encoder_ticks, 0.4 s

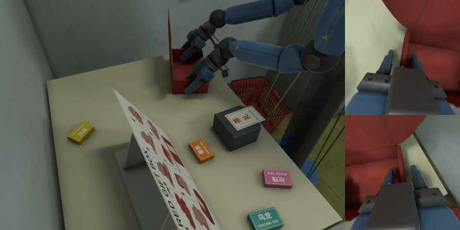R joints 1 -15 91 5 -35 -10, 460 -209 841, 64 4 -77, 10 -99 2, 47. L joints -45 -5 80 -39 -55 67, 438 16 839, 64 8 -76, 10 -99 -2, 49. Torso joints 824. Base. Camera 468 855 1537, 3 -70 -72, -100 -4 0
2058,1873,3079,2110,1645,1930,47,1532,1996,2961,1610,1417,2815,49,824,0,0,2048

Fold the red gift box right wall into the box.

2069,1884,3057,2143,1653,1903,38,1542,2001,2948,1614,1438,2818,39,824,0,0,2048
